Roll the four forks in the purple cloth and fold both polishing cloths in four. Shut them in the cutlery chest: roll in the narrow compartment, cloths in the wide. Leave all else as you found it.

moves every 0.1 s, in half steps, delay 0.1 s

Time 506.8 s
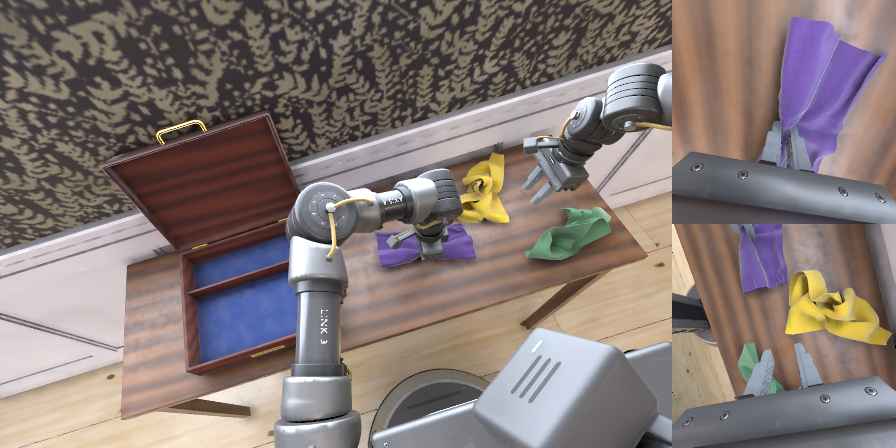C559 R585690370473596493483502599030e652608339 L524719351500600501488499599008e475624325

L501484498
L501486498
L500488500
L500490500
L500490500
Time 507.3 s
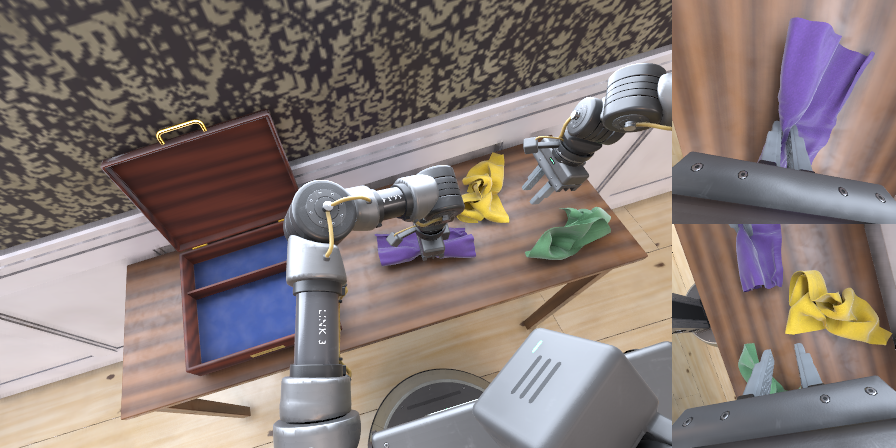C559 R585690370473596493483502599030e652608339 L524716351500600501488499599008e474622325

hold
hold
hold
hold
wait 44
L496488498
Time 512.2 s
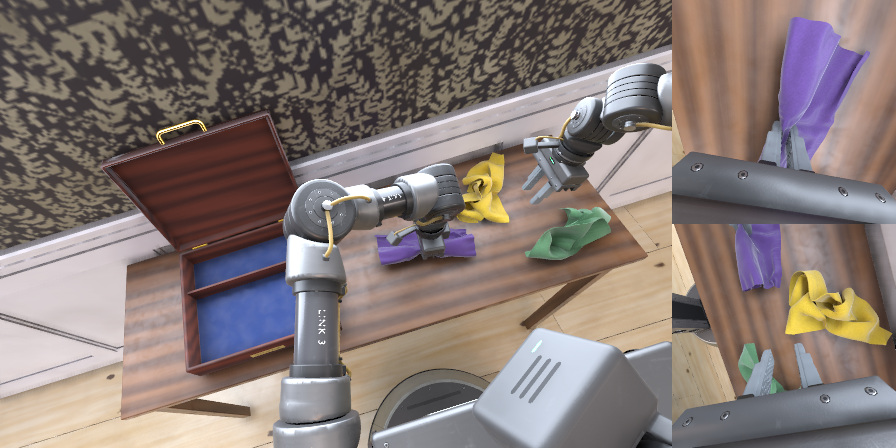C559 R585690370473596493483502599030e652608339 L524716351500600501488499599008e474621325

L495478497
L492468498
L493464497
L492460498e493466492
L492460498
